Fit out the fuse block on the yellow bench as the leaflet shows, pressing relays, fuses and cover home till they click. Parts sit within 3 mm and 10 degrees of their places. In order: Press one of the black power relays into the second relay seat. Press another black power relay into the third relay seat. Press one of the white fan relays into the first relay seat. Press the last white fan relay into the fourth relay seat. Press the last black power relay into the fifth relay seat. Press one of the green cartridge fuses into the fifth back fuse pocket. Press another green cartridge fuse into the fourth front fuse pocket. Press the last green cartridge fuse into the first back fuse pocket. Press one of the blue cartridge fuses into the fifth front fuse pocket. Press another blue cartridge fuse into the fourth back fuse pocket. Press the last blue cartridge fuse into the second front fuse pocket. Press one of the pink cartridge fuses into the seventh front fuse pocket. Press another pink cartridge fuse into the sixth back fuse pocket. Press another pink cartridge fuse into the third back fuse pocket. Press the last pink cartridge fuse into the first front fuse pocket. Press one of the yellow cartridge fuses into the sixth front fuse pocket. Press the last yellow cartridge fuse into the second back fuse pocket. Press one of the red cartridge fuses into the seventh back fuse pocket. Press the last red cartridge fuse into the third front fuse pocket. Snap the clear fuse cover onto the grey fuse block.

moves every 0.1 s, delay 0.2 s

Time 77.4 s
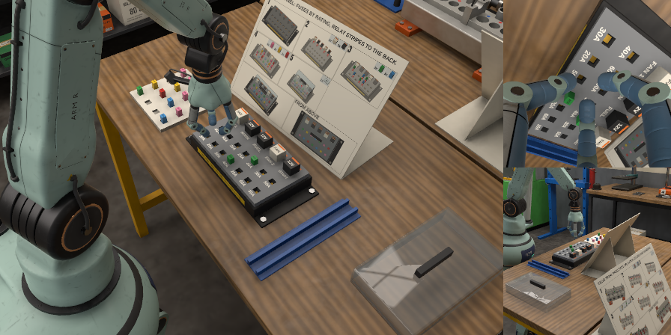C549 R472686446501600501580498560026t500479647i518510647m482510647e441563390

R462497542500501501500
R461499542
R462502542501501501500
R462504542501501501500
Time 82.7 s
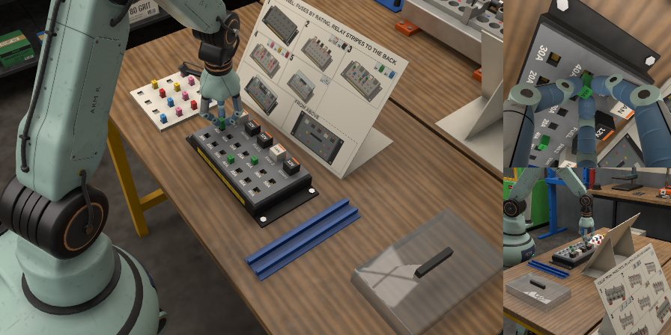C549 R480696458500600500582500557012t500486646i511507646m487507646e449571403

R500504500
R500505500
R500505500
R500506500
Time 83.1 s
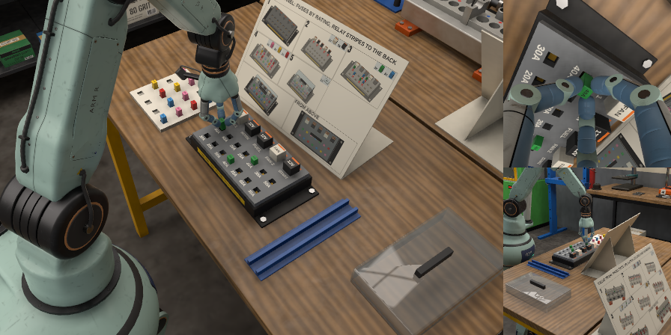C549 R480697458504600502578496562011t500486646i511506646m488507646e449571403

R500500500
hold
hold
hold
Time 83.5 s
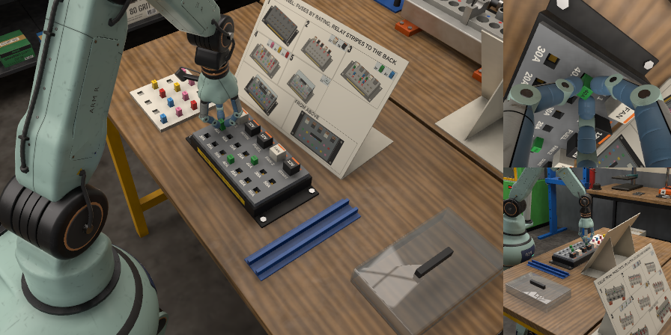C549 R479697458504600502578496562011t500486646i511506646m487507646e449571403

hold
hold
R501497500t500507496i492495496
R501495500
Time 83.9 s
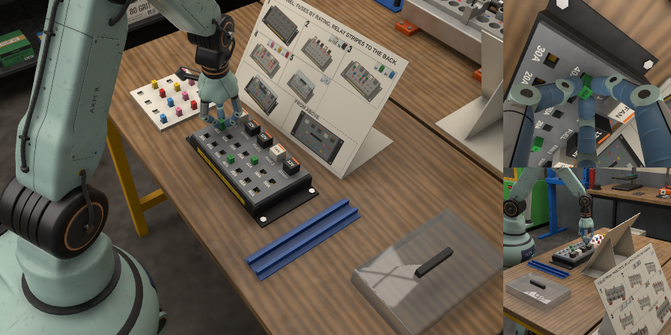C549 R479697458504600502578496562011t500486646i511506646m487507646e449571403

R500496500
hold
hold
hold
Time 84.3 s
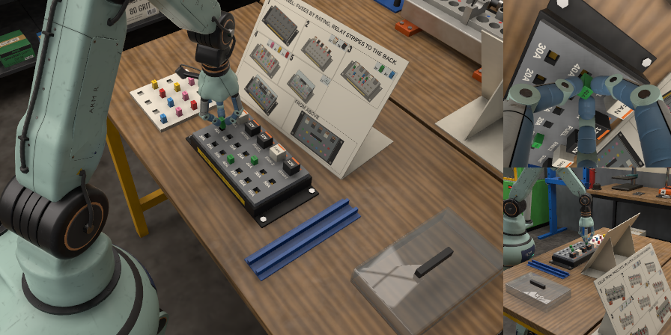C549 R480696458503600502578496562011t500486646i511506646m488507646e448570402

R500501500499499501500
R500501501498497503500
R500502501497497503500
R500504500498498502500
R500505500
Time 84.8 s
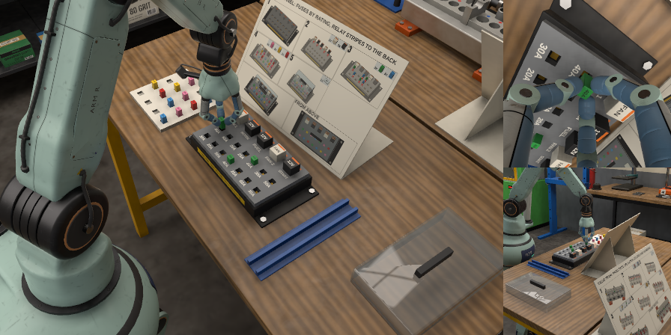C549 R480696458500600500577500564011t500486646i511506646m488507646e449572404

R500505500
R500505500
R500505500
R500505500i492496496m509494494
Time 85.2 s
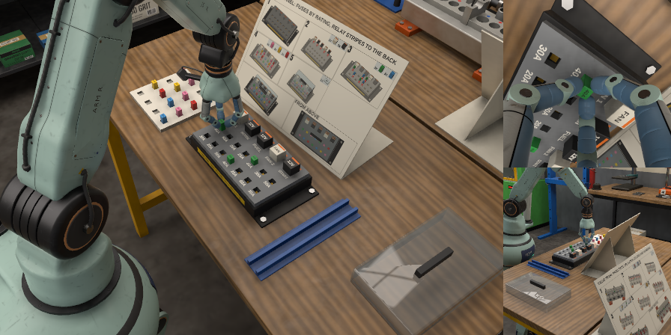C549 R479698458500600499576501565011t500486646i511506646m488507646e450573405

R500505500
R500504500
hold
hold
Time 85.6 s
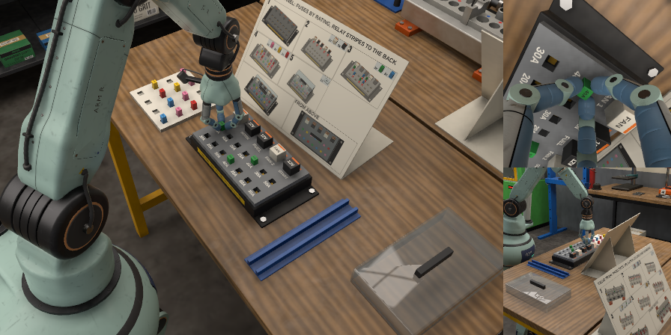C549 R479700458500600499576501565011t500487646i511506646m487507646e451573406

R500501500t500505498i495497498m507496497
R500500500t500502499i498499499m503498499
Rt500499500i501501500m499501500
R499499500t500497500i503501500m498501500
R499492500i502501500
R496484501500501500500t500500499i500500499m500500499
R483478507501502500500t500498500i502502500m498501500
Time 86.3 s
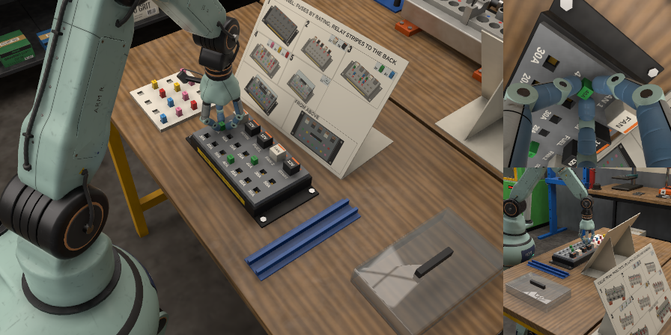C549 R479698458500600499576501565017t500484646i513508646m485508646e450573405

R468476513500503500500t500497500i504503500
R457483517500503500500t500496501m497502501
R453494519500503500500t500497501
R451503520500503501500i502501501
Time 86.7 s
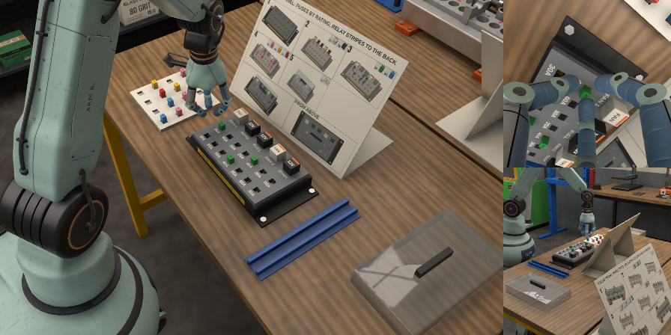C549 R467690463500600500579500562022t500481646i516510646m483509646e443569402

R452510520500503501500
R458520518500503501500
R465528515501502501500
R478527509501502501500
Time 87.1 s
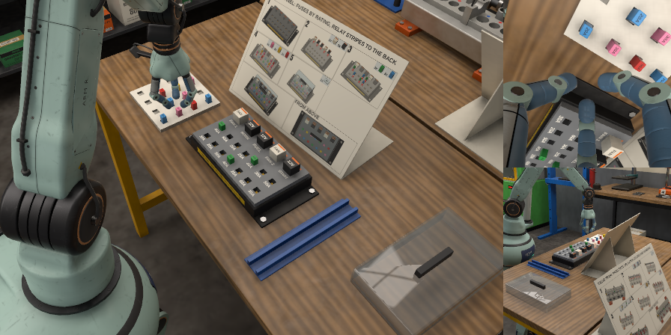C549 R447694472500600499581500558025t500480646i518511647m482510646e437571409

R491521503
R498511501
R500503500
hold
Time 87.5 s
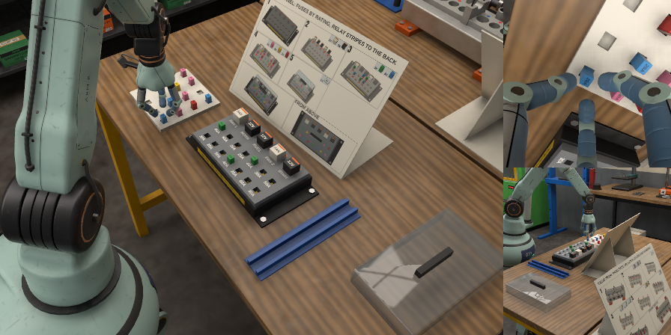C549 R441703474500600500582500557025t500480646i518511647m482510646e436575415

hold
R500503500500499500500
R500507500
R500509500500499500500
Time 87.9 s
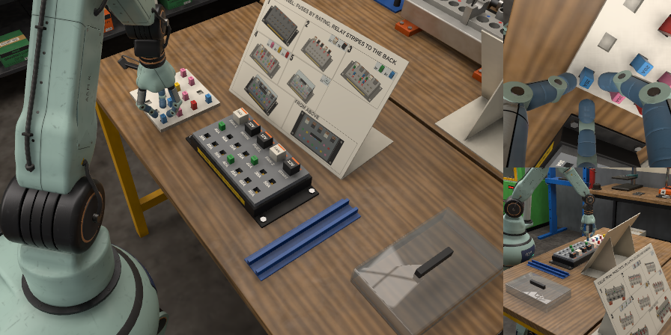C549 R441703474500600500582500557025t500480646i518511647m482510646e436576415

R500510500t500505500i496497500m504498500
R500508500
R501504500t500505500i495497500m505498500
Rt500505500i495497500m505498500
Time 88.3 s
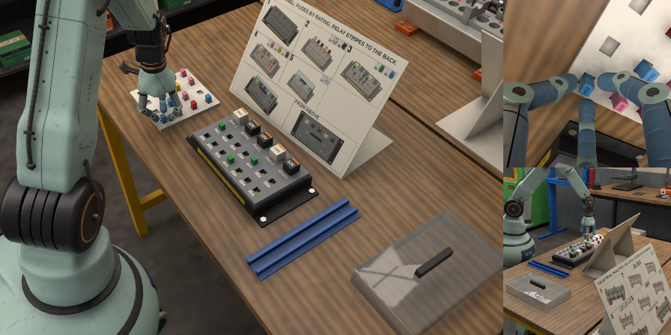C549 R441707474500600500582500558019t500483647i516509647m485509647e436577418

Rt500505500i495497500m504498500
Rt500501499i498499499m501499499
Rt500503498i494497497m505497497
R500501500t500506496i490494494m509494494
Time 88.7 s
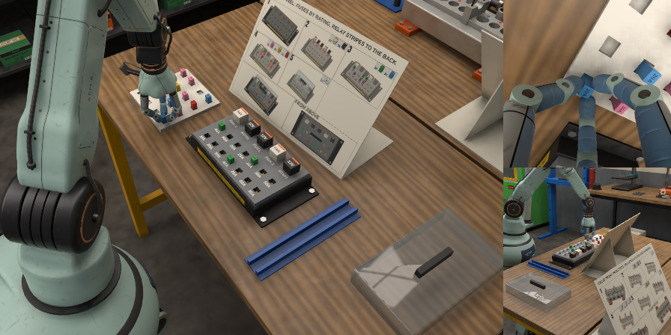C549 R441707474500600500582500558013t500486647i513507648m487508647e437578418

Rt500507496i490494494m510494494
R500499500m510495495
R500494500t500507497
R501487498i491495495
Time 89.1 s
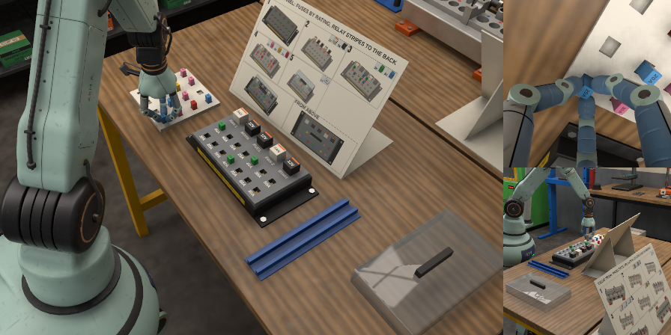C549 R441708474500600500582500558012t500486646i512507646m488507646e437578418

R506476493
R513469486
R522470477
R530475471
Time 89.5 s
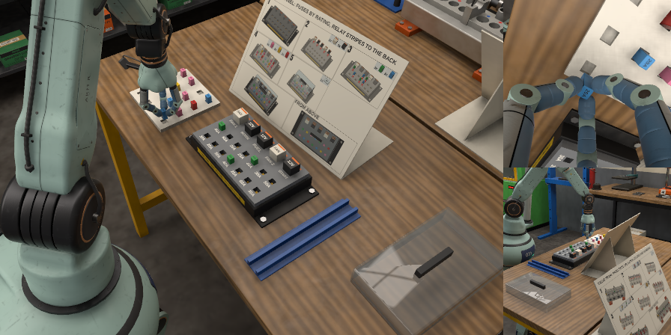C549 R444698471500600500582500558012t500487646i512507646m488507646e437572410

R534481466
R535486464499501499500
R536491464
R537494464
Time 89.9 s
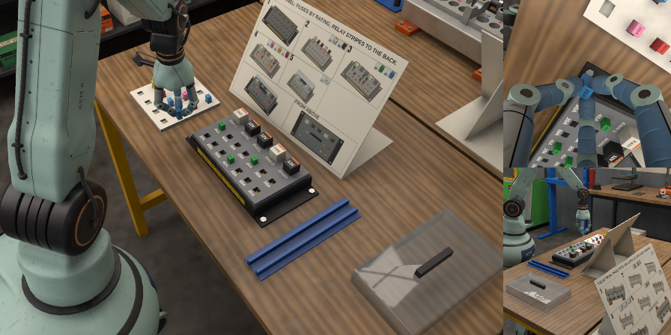C549 R458689457500600501582500557012t500487646i512507646m488507646e439565397

R537497464
R537500463
R537503463
R536506464
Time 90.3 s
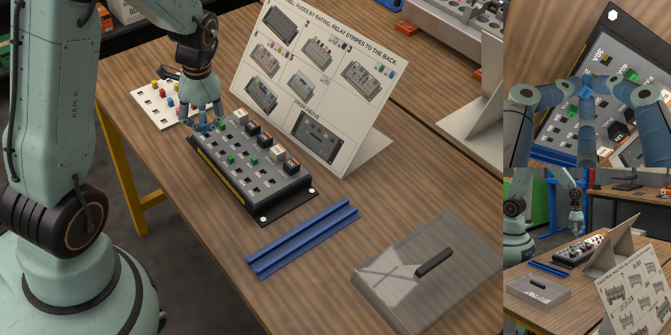C549 R474687440499600500582500557012t500487646i512507646m488507646e442562388

R533511467499501499500
R528516472
R519516482
R510513492
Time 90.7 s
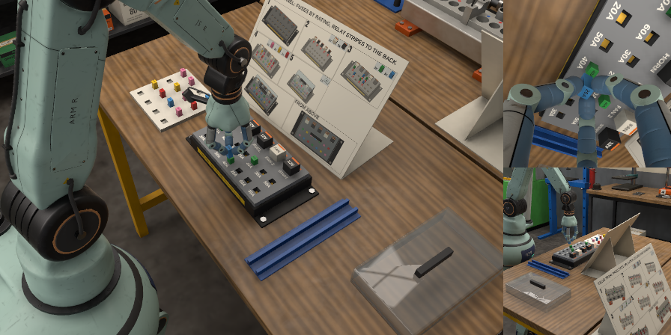C549 R487692426499600500583500557012t500487646i512507646m488507646e447563386

R503508497
hold
hold
hold
